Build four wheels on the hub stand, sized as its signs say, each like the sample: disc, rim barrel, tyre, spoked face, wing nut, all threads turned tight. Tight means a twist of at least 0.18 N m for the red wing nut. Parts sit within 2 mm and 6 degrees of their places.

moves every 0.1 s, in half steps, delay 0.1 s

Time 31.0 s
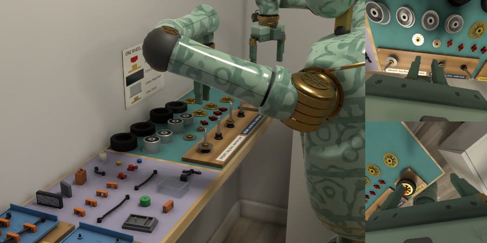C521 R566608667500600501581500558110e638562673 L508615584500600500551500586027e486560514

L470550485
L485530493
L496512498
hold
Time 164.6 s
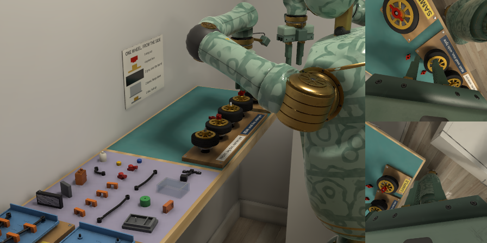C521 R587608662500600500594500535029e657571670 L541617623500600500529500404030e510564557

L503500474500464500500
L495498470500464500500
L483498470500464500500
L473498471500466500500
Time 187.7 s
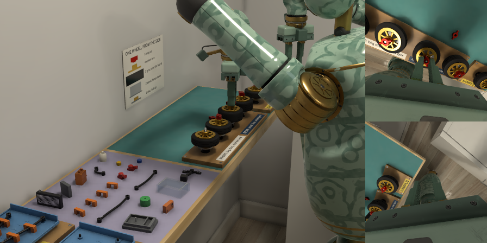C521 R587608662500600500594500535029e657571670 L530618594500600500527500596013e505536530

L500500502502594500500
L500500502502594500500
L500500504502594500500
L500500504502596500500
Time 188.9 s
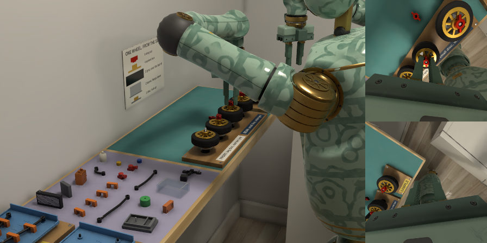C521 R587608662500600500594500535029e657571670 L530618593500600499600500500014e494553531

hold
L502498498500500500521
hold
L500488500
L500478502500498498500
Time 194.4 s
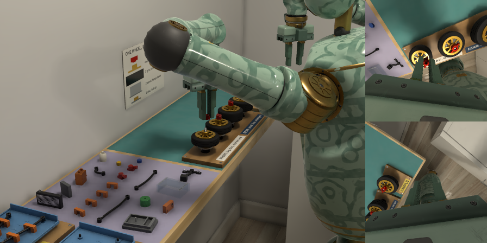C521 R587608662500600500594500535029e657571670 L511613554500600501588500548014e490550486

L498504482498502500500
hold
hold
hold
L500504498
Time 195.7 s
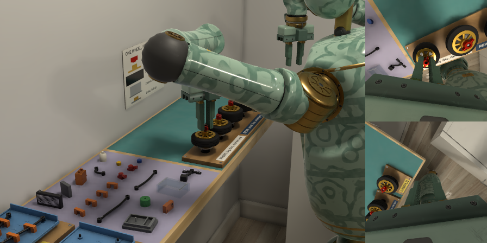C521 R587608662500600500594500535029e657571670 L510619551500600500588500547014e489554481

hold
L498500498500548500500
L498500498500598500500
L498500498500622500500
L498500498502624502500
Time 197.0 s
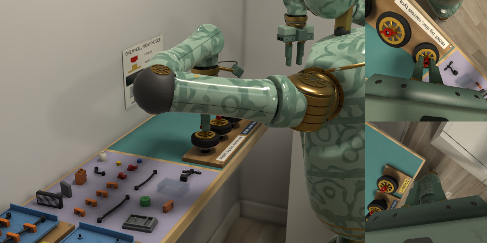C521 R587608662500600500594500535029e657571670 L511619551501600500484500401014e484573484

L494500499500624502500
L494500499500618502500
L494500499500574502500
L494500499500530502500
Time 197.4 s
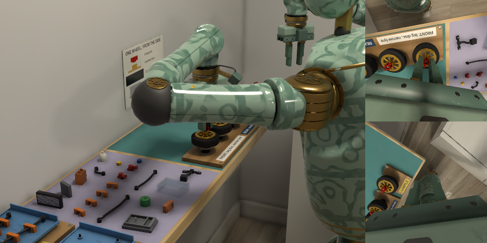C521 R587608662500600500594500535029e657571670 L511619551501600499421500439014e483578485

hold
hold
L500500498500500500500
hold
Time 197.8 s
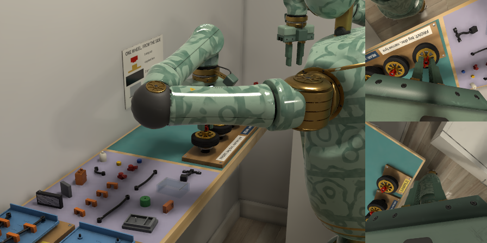C521 R587608662500600500594500535029e657571670 L511619551501600499413500450014e483579486

hold
hold
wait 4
L500500500500500500516
hold
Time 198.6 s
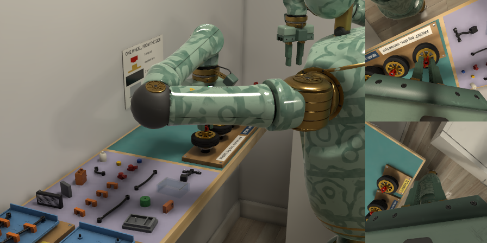C521 R587608662500600500594500535029e657571670 L511619551501600499413500450018e483579486

hold
L499498508500492502500
L494498523500478502500
L495498533502468502500
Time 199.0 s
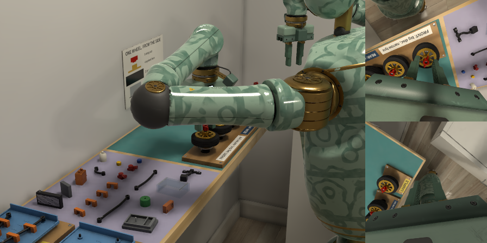C521 R587608662500600500594500535029e657571670 L510619552500600499414500448030e482579486

L501500532502466500500
L508498523500466500500
L514498517500466500500
L521498508500466500500
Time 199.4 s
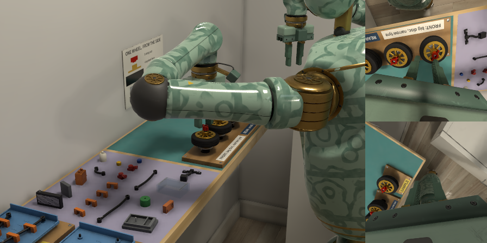C521 R587608662500600500594499535029e657571670 L510619558500600500429500430031e482577492

L526500499500466500500
L527500489502466500500
L526500481500464498500
L516498478500464500500
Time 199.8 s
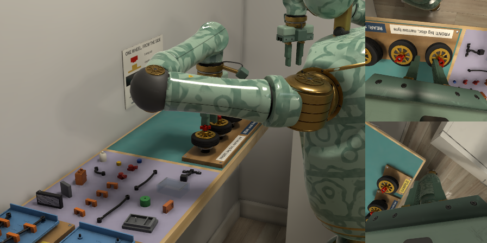C521 R587608663501600500594499535029e657571670 L514619559500600500448500415030e482573494

L506500477500466500500
L495500472500466500500
L485500471498464500500
L474500483498464498500
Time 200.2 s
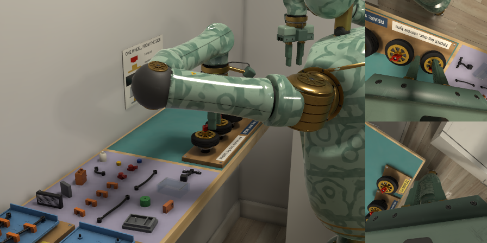C521 R587608662500600500594500535029e657571670 L516619555500600501471500404030e483571489

L467498493500466500500
L464498498500466500500
L462498502500466500500
L467500507500466500500
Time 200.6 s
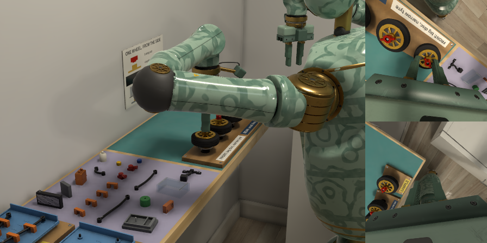C521 R587608662500600500594500535029e657571670 L510619552500600500496500400030e484570484

L475500515500466500500
L484498520500466502500
L492498523500466502500
L504498522500466500500
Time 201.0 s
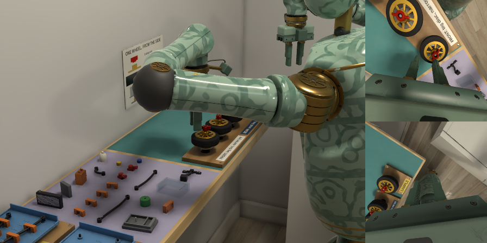C521 R587608662500600500594500535029e657571670 L504619555500600500521500402030e484569485

L516500518500466500500
L524500514500466500500
L527500511500466500500
L524498504500466500500
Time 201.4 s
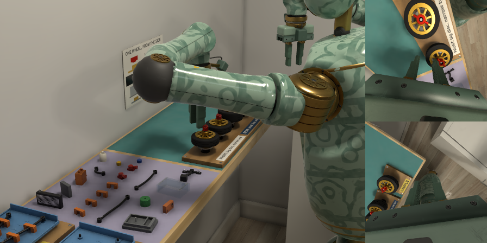C521 R587608662500600500594499535029e657571670 L506619559500600499545500411030e484566489

L521498492502466500500
L516500480502466500500
L511500475500466500500
L503500470498466498500
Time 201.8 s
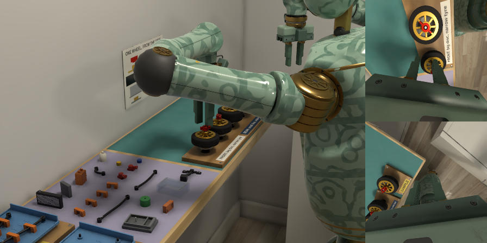C521 R587608662501600500594499535029e657571670 L510619558500600500566501425029e485563489

L490500465500466498500
L478500462500466500500
L476500464498466500500
L475500474498466500500
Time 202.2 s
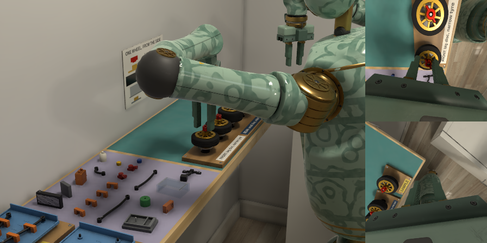C521 R587608662500600500594500535029e657571670 L509619552500600501582500443030e486563482

L474498487500466500500
L476498496500466500500
L476500504500464500500
L481500514498466500500
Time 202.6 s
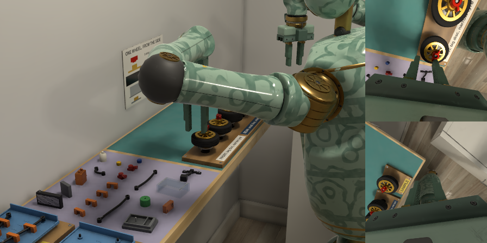C521 R587608662500600500594500535029e657571670 L504619548501600500594499466030e488563476

L490498523498466502500
L501498526500466502500
L505498528502466500500
L512500521502464500500
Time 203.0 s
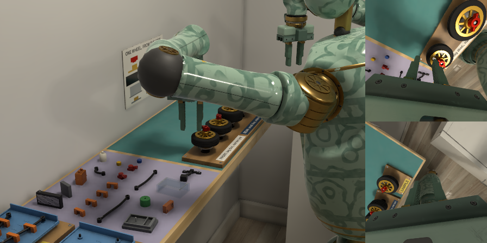C521 R587608662500600500594500535029e657571670 L501619552500600500599500490030e487561480

L519500512500466500500
L524498502500466500500
L528498495500466500500
L527500485500464500500
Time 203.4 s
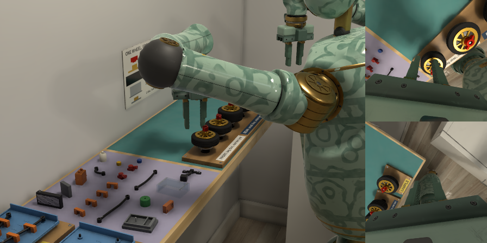C521 R587608662501600500594499535029e657571670 L504619555500600500599500515029e488557484

L525500473500466500500
L520500462500466498500
L514500460500466498500
L506500463500466498500
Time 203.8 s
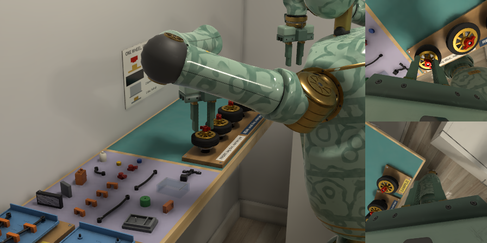C521 R587608662500600500594500535029e657571670 L509619549500600500590500543030e490555478

L499500470500466500500
L490500477500466500500
L484498482498466500500
L479498492498466500500
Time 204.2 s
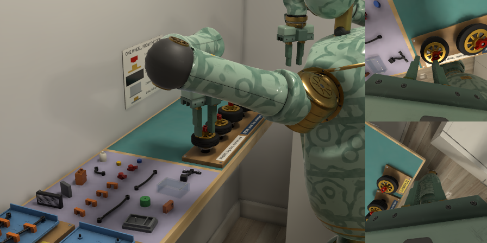C521 R587608662500600500594500535029e657571670 L509620544500600501579499561030e492556473

L476500504500466500500
L477500512500466500500
L480500518500466500500
L488500521500466500500
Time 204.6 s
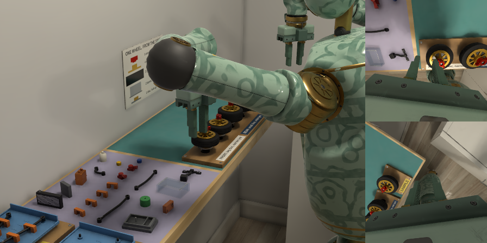C521 R587608662500600500594500535029e657571670 L504620544500600500562500579030e492555473

L500500520500466500500
L510498519500464500500
L518498518500464502500
L527498513500466502500
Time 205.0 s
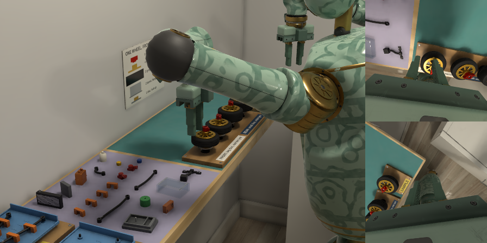C521 R587608662500600500594499535029e657571670 L504620548501600500540500592030e492552477

L535498505500466500500
L530498501502456500500e501496508
L519498506502442500500
L507500507500450498500
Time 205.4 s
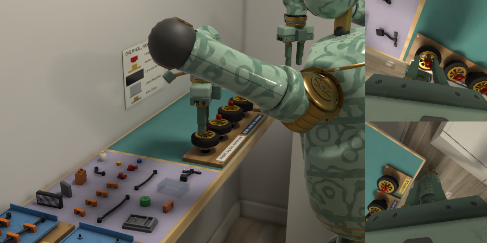C521 R587608662500600500594499535029e657571670 L509619550500600500513500599030e493548481

L502500504500474498500
hold
hold
L500500498500502500478
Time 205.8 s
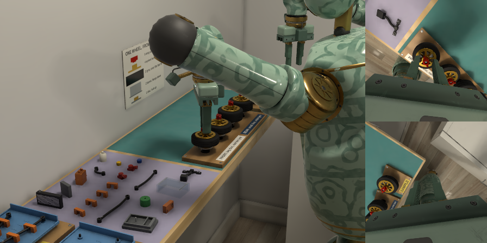C521 R587608662500600500594500535029e657571670 L510620551500600500490500599030e493547482

hold
hold
hold
hold
L500498500500524500504
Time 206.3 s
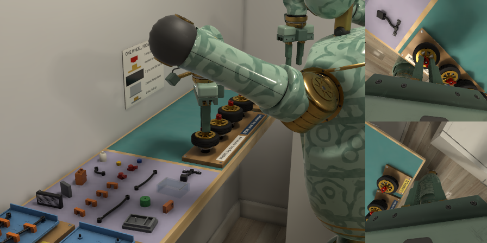C521 R587608662500600500594500535029e657571670 L510620551500600500491500600013e493547482

L500498498500562500500
L500498498500588500500
L500498498500596502500
L498498498502596500500
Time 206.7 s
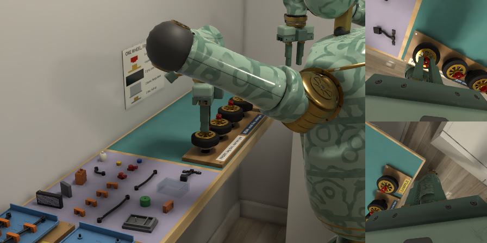C521 R587608662500600500594500535029e657571670 L510620551500600500527500596013e491550482

L498498498502596500500
L498498498500596500500
L498498498500596502500
L498498498500590502500
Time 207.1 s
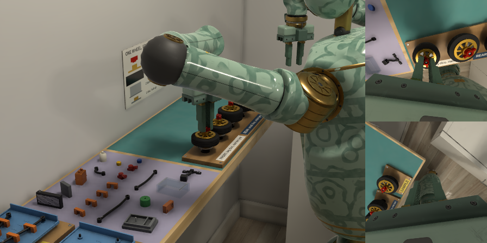C521 R587608662500600500594500535029e657571670 L510620551501600500583499556013e489556481

L498498498500584502500
L498498498500578500500
L498498498500578500500
L500500498500482500500
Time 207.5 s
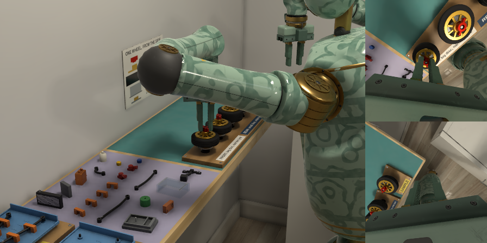C521 R587608662500600500594500535029e657571670 L510620551501600500600499493014e486562482

hold
hold
hold
hold
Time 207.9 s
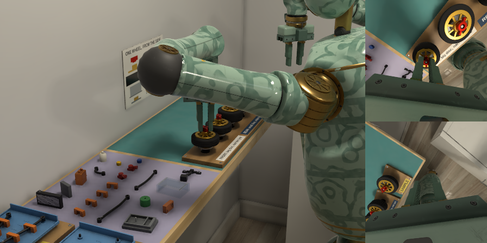C521 R587608662500600500594500535029e657571670 L510620551501600500600499506014e487561482

L500498500500498502520
hold
L500486498
L497472494
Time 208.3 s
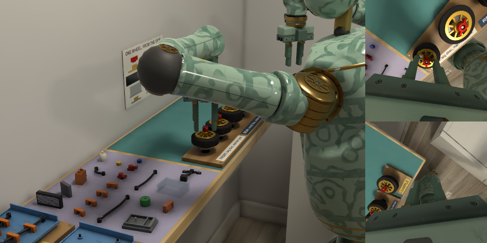C521 R587608662500600500594499535029e657571670 L510619551500600500600500507034e487560482

L482454480
L466446461500498500500
L452456445500496500500
L445472437500496500500
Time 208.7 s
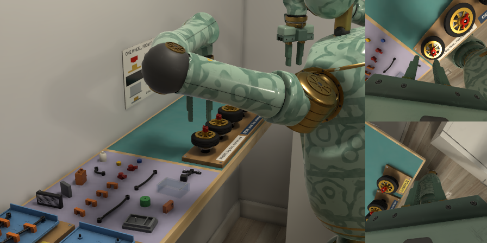C521 R587608662500600500594500535029e657571670 L505610546500600500600500508034e490558476

L455488448500496500500
L470496467
L486500483
hold
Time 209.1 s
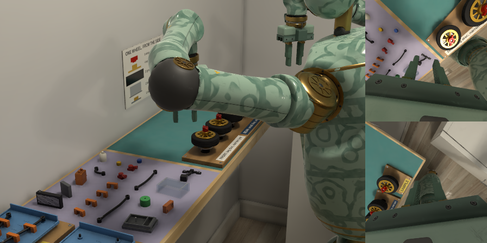C521 R587608662500600500594500535029e657571670 L497608536500600501599500510034e493562464

L500500498
hold
hold
hold
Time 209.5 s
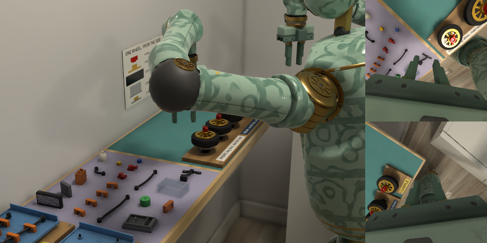C521 R587608662500600500594500535029e657571670 L497608536500600500599500510034e494562463

hold
hold
hold
hold
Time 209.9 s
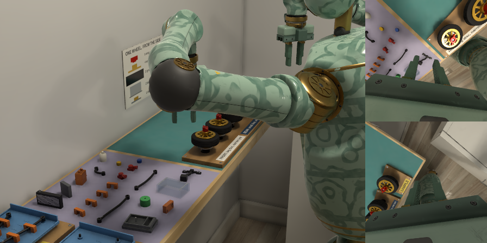C521 R587608662500600500594500535029e657571670 L497608536500600500599500510034e494562463

done
